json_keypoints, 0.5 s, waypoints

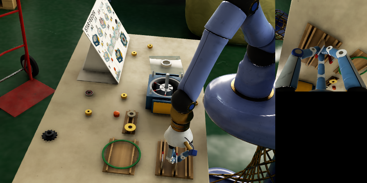R 267 348 52, -1 1 -100, 98 20 -1, 1, tips 0 -11 144, 6 4 143, -6 4 142. Base. Camera 167 1191 980, 22 -76 -61, -95 -31 4
{"arm": {"points": [268.1, 346.9, 172.3, 256.8, 345.4, 52.4, 277.3, 349.6, 52.2], "thumb": [0.0, -11.5, 144.2], "index": [5.7, 3.8, 142.8], "middle": [-5.8, 4.0, 142.3]}, "base": [0.0, 0.0, 0.000]}

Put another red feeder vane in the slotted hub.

{"arm": {"points": [273.7, 320.3, 224.3, 263.8, 320.1, 104.3, 283.7, 321.0, 104.3], "thumb": [0.0, 0.9, 138.7], "index": [-6.3, -3.9, 135.0], "middle": [5.1, -2.9, 135.3]}}
